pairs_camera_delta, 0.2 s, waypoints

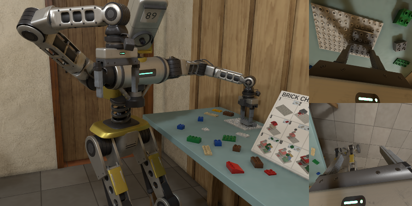R -104 -36 816, -1 97 23, -74 15 -65, 110. L 515 86 1593, -1 97 23, 38 22 -90, 57. Base. Camera 497, 1 -97 -23

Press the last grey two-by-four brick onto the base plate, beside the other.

L: position x=+1 y=+6 z=+2 rotation rx=+0.0 ry=+0.0 rz=-0.1 grip=-10 | base forward=+0 left=+0 turn_left=+0.0
